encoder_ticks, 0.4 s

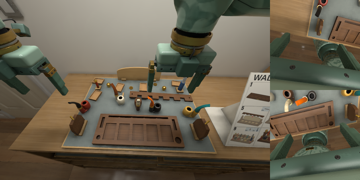R joints 131 31 -91 116 -99 112 -132, 401 -96 250, 0 0 -100, 0 -100 0, 110. L joints 160 62 -124 127 156 -111 93, 381 277 249, 0 0 -100, 0 -100 0, 110. Torso joints 228. Base. Camera 193 3 461, 68 2 -73, 3 -100 0
3540,2406,1008,3368,923,3318,549,110,3871,2753,640,3491,3827,788,3110,110,228,0,0,2048

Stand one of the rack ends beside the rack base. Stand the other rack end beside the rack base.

3564,2411,1037,3400,927,3331,578,110,3854,2789,723,3522,3861,725,3180,110,186,0,0,2048
